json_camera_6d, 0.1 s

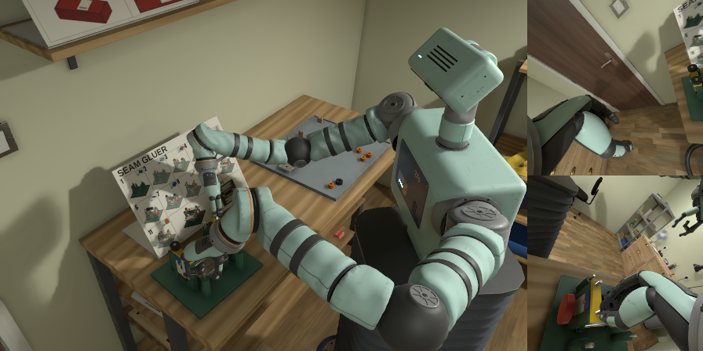R -136 96 1203, 1 79 61, 18 60 -78, 18, tips 14 24 104, 20 55 105, 6 55 105. L -116 192 810, 0 79 61, 100 -3 3, 21, tips 13 -16 104, 13 -62 105, 5 -37 62. Base. Camera 992, 0 -79 -61
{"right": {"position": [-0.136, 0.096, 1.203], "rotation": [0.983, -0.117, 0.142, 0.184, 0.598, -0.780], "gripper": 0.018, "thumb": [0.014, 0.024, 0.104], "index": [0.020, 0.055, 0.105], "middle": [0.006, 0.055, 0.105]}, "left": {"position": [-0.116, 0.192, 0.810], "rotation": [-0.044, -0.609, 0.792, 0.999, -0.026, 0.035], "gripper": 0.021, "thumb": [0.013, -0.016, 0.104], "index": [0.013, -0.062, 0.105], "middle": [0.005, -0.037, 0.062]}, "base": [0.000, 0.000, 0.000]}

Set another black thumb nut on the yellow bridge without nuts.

{"right": {"position": [-0.136, 0.098, 1.203], "rotation": [0.983, -0.112, 0.144, 0.182, 0.599, -0.780], "gripper": 0.003, "thumb": [0.016, 0.040, 0.099], "index": [0.019, 0.046, 0.102], "middle": [0.005, 0.047, 0.102]}, "left": {"position": [-0.116, 0.191, 0.811], "rotation": [-0.043, -0.609, 0.792, 0.999, -0.026, 0.034], "gripper": 0.021, "thumb": [0.013, -0.016, 0.104], "index": [0.013, -0.062, 0.105], "middle": [0.005, -0.037, 0.062]}, "base": [0.000, 0.000, 0.000]}
